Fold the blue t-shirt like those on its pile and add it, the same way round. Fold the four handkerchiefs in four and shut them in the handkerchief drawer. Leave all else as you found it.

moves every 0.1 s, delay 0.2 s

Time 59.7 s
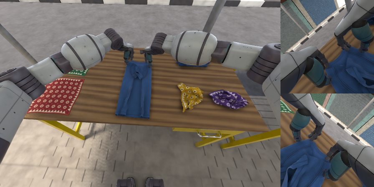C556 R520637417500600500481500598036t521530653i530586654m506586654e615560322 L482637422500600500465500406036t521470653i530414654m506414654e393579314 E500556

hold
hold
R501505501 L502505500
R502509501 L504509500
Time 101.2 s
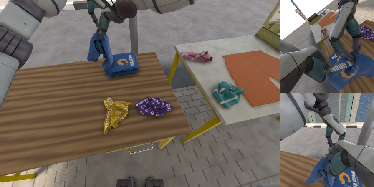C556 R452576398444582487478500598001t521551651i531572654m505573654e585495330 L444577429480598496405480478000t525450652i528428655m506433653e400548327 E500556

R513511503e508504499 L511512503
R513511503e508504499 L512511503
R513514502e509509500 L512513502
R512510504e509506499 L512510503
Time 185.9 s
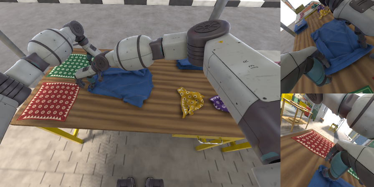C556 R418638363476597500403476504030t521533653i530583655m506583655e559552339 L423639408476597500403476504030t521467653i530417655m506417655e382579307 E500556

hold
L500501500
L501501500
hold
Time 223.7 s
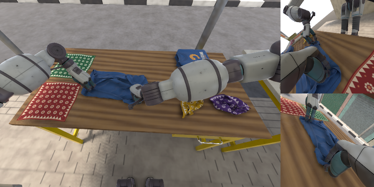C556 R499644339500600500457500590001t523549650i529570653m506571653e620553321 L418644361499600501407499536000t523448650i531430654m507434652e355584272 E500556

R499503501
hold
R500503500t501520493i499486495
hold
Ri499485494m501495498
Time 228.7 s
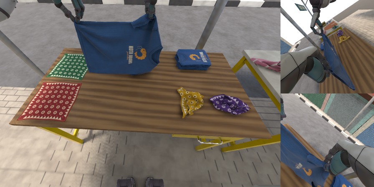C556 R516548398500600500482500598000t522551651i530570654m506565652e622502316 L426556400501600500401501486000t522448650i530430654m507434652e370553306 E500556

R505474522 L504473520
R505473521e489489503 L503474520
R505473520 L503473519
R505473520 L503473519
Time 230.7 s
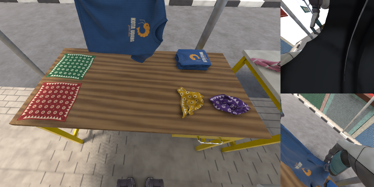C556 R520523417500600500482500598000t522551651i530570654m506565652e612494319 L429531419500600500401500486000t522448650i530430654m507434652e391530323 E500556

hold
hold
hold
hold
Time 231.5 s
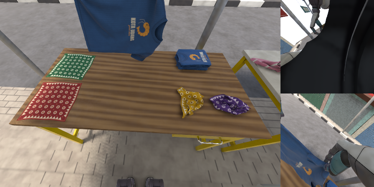C556 R520523417500600500482500598000t522551651i530570654m506565652e612494319 L429531419500600500401500486000t522448650i530430654m507434652e391530323 E500556

hold
hold
hold
R500505506 L500510506
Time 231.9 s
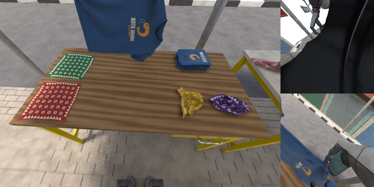C556 R520523417500600500482500598000t522551651i530570654m506565652e612494319 L429531419500600500401500486000t522448650i530430654m507434652e391530323 E500556

R501510512e494502504 L501520511e504503504
R501515516 L501526515499499500500e505505503
R501514517 L501525515
R500513515500500500500 L501524514
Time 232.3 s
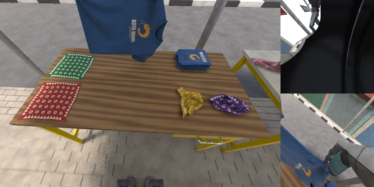C556 R521526420500600500482500598000t522551651i530570654m506565652e611495320 L429536421500600500401500486000t522448650i530430654m507434652e392530324 E500556

R501513512 L501524511
R501514503 L500521502
R501517493 L500520493
R500518487 L500519487
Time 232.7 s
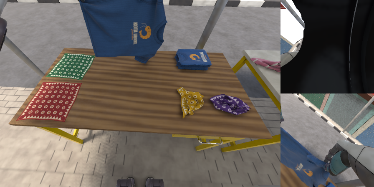C556 R521531426500600500482500598000t522551651i530570654m506565652e608498322 L430546426500600499401500485000t522448650i530430654m507434652e395533325 E500556

R500518486e511505496 L500519486
R500518486e511503495 L500520486500500500500
R500519487 L499520487
R500520487 L500521488
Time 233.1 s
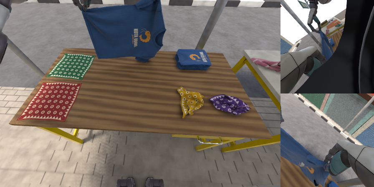C556 R521539421500600500482500598000t522551651i530570654m506565652e612501322 L430554422500600500401500485000t522448650i530430654m507434652e389541322 E500556

R501519487 L500520487
R501519484499499500500 L500520484
R500520481499498500500 L499519481e481515483
R499520479500498500500 L500520480
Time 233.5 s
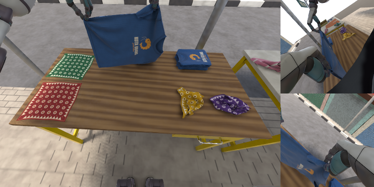C556 R521547415500600500482500598000t522551651i530570654m506565652e617503320 L430563416499600500401499485000t522448650i530430654m507434652e383549317 E500556

R499519479500498500500e512506494 L499520479
R499520480499497500500e511505494 L500521480
R501520481499497500500 L500520480
R500520480499497500500 L500521480
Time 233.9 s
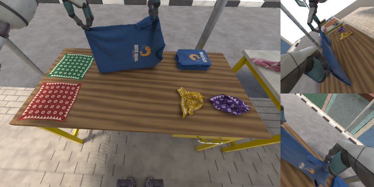C556 R521556407500600500479500598000t522551651i530570654m506565652e622507318 L430571408499600500401499485000t522448650i530430654m507434652e376556310 E500556

R500520479 L499519480
R500520479500498500500 L499519480
R500520480500497500500 L499520480
R500520480e510506494 L500521480
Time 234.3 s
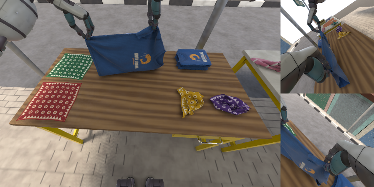C556 R521564398500600500475500597000t522551651i530570654m506565652e626510315 L430579399499600500401499485000t522448650i530430654m507434652e369562302 E500556

R500520480499498500500e509505494 L500521480e486508481
R499519480499497500500e510507494 L500520480
R500519480500497500500e510509494 L499519480
R500521479500498500500e508508495 L500521480
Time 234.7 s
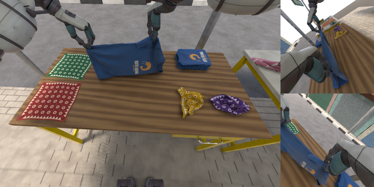C556 R521573390500600500472500596000t522551651i530570654m506565652e631513313 L430588391499600500401499485000t522448650i530430654m507434652e363567294 E500556

R500520479499498500500 L499520481
R500520480499497500500 L499520480
R500520480 L499520480
R499520479500498500500 L500520480
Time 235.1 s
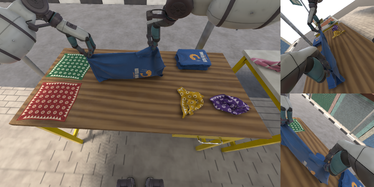C556 R521581381500600500469501595000t522551651i530570654m506565652e634516311 L429596383500600500401500485000t522448650i530430654m507434652e358570287 E500556

R500520479500497500500 L500520480
R500520480 L500520480
R500520480499498500500e506508496 L499520480
R499520480499497500500e506508496 L500520480
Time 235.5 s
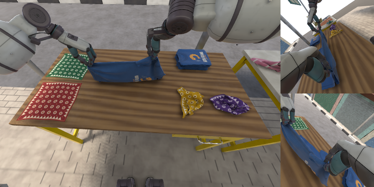C556 R521590373500600500465500594000t522551651i530570654m506565652e637521309 L430605374500600500401500485000t522448650i530430654m507434652e354573278 E500556

R500520480500497500500e507508495 L499520480
R500520480500497500500e507509495 L500519480
R500520479e506510496 L500520480
R500519480500498500500e505510496 L500520480
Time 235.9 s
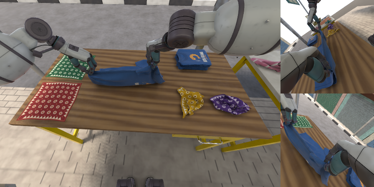C556 R521598364500600500462500592000t522551651i530570654m506565652e640525307 L429613366500600500401500485000t522448650i530430654m507434652e350574270 E500556

R500520480500497500500e505511496 L499521480
R499520480e504510497 L499519480
R500520480499498500500 L500519481
R500511488 L500511489
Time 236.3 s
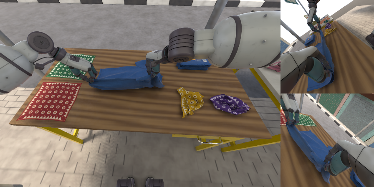C556 R521606356500600500458500591000t522551651i530570654m506565652e642529305 L429622358500600500401500485000t522448650i530430654m507434652e346573263 E500556

L500505495
hold
hold
hold
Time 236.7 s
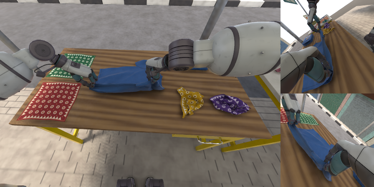C556 R521611352500600499457501590000t522551651i530570654m506565652e643533305 L429626353500600500401500485000t522448650i530430654m507434652e344573258 E500556

hold
hold
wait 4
R500501499 L500501499
R500505494501500500500 L500504495
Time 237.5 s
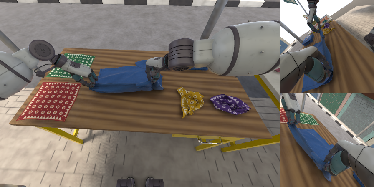C556 R521611352500600499457501590000t522551651i530570654m506565652e643532304 L429626353500600500401500485000t522448650i530430654m507434652e345573258 E500556

R501510489 L500509491
R501512486 L500511488
R501513486500499500500 L500510488
R501513486 L499510488500501500500
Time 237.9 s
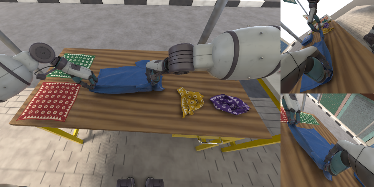C556 R521613349500600500457500590000t522551651i530570654m506565652e643534304 L429628351500600500401500485000t522448650i530430654m507434652e344573256 E500556

R501513486 L499511489
R501513486 L499511488
R501512488e502507498 L499510489
R500507492e500502500 L500506493
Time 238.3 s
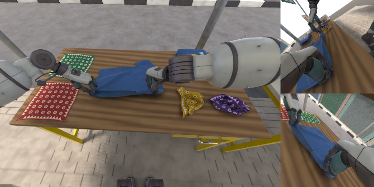C556 R521619343500600500457500590000t522551651i530570654m506565652e644538303 L429633346500600500401500485000t522448650i530430654m507434652e342572253 E500556

hold
R500500500
hold
hold
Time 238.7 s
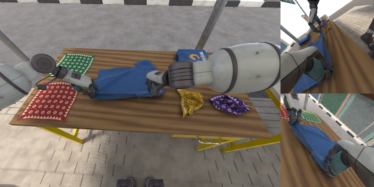C556 R521621340500600500457500590000t522551651i530570654m506565652e644540302 L429635343500600500401500486000t522448650i530430654m507434652e341572250 E500556

R500501507 L499498503
R500501514 L499497506e500498504
R500501518 L499496508
R500501519 L500496508501500500500
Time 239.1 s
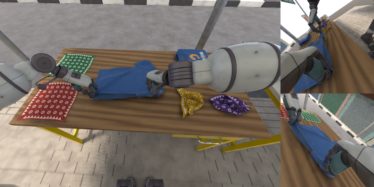C556 R521621342500600500457500590000t522551651i530570654m506565652e644540303 L429634344500600500401500485000t522448650i530430654m507434652e342572251 E500556

R500501518e498497503 L500496508
R500501518e498498503 L500497508
R500504518e496500504 L500499509
R500509518e497502504 L500503511
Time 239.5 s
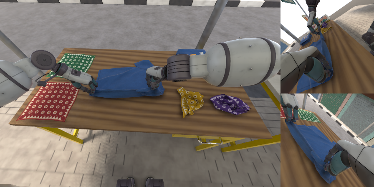C556 R521622350500600500457500590000t522551651i530570654m506565652e643539304 L428633348500600501401500486000t522448650i530430654m507434652e342572253 E500556

R500511518e495503505 L500505512
R500511518e495503505 L499505512
R500511518 L499505512
R500510517 L499504512
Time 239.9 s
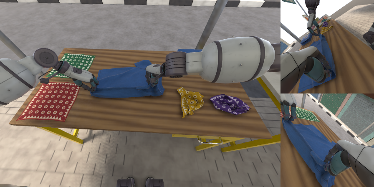C556 R521625357500600500457500590000t522551651i530570654m506565652e641540306 L428634352500600500401500486000t522448650i530430654m507434652e344574256 E500556

R500510517 L500504512
R500510518 L500504512
R500512517 L500506512
R500513516e494504505 L500508511
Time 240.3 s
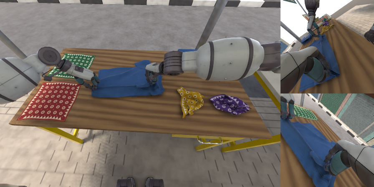C556 R521630365500600500457500590000t522551651i530570654m506565652e639542308 L428636357500600500401500486000t522448650i530430654m507434652e346577260 E500556

R500513516e494504505 L499509511
R500512516e494505505 L499508511
R500513515e494506505 L500508511
R500512514e493506505 L500507510
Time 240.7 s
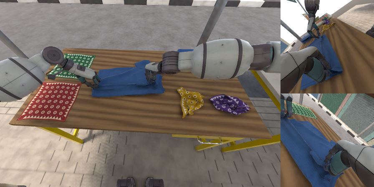C556 R521635372500600500457500590000t522551651i530570654m506565652e636544311 L428639362500600500401500486000t522448650i530430654m507434652e349580263 E500556

R500507510e497504502 L499504507
Re500502500
R500500500
hold
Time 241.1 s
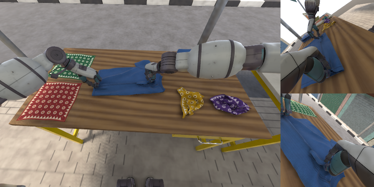C556 R521639377500600500457500590000t522551651i530570654m506565652e633546312 L428642365500600500401500486000t522448650i530430654m507434652e351582265 E500556

hold
hold
R500493492 L501495495
R500485484 L501490489
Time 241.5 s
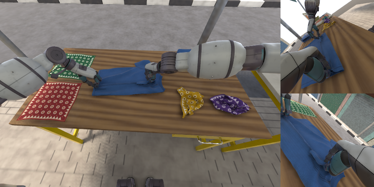C556 R521639377500600500457500590000t522551651i530570654m506565652e633546312 L428641365500600501401500486000t522448650i530430654m507434652e351582266 E500556

R501480480e509490493 L501487485
R500480480e508489494 L500488484
R500481481500500500500e508490494 L500488485
R500482482e508491494 L500489486499499500500
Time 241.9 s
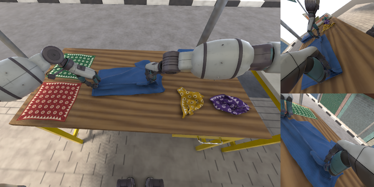C556 R521633371500600500457500590000t522551651i530570654m506565652e636544311 L428637361500600501401500485000t522448650i530430654m507434652e349580263 E500556

R500482481e507491494 L501488486
R500481481500500500500e506491494 L501488486
R500487478e507494494 L500492485
R500493477 L500497484
